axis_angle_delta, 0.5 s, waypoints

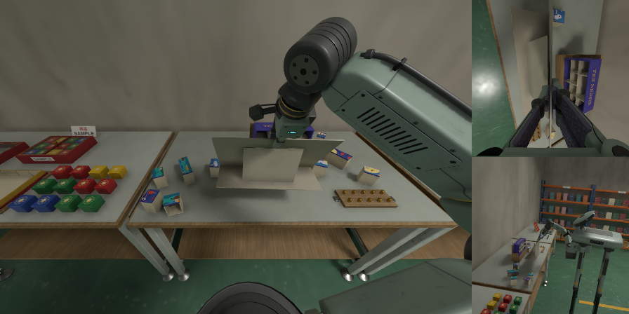R 627 -24 315, 48 8 -87, 86 14 49, 3. Base. Head 11 39. Camera 240 17 559, 76 15 -63, 20 -98 0

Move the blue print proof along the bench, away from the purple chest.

position: 0.8 11.2 7.1; rotation: 0.06 -0.99 0.10 0.6; gripper: 0.0
